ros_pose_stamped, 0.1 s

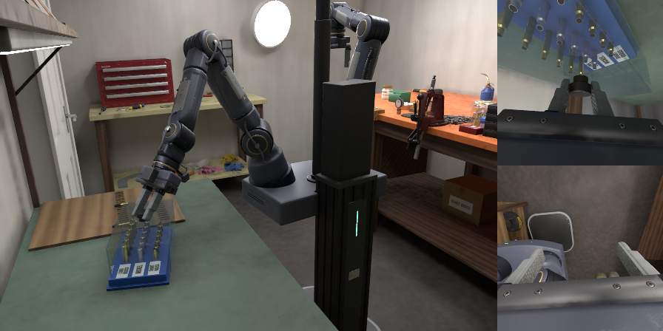R 302 -347 408, 0 0 -100, 0 -100 0, 110. L -135 651 128, -28 61 -74, -91 -41 1, 31. Base. Camera -1065 839 547, 84 -45 -31, -48 -87 -4
right_pose: {position: {x: 0.3017, y: -0.3466, z: 0.4080}, orientation: {x: 1.000, y: 0.000, z: -0.001, w: 0.000}}
right_gripper: {position: 0.1100}
left_pose: {position: {x: -0.1351, y: 0.6511, z: 0.1279}, orientation: {x: -0.784, y: 0.506, z: 0.304, w: 0.192}}
left_gripper: {position: 0.0306}
base: {forward: 0.0000, left: 0.0000, turn_left: 0.000}

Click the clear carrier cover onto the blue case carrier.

left_pose: {position: {x: -0.1328, y: 0.6562, z: 0.1271}, orientation: {x: -0.783, y: 0.509, z: 0.301, w: 0.196}}
left_gripper: {position: 0.0000}
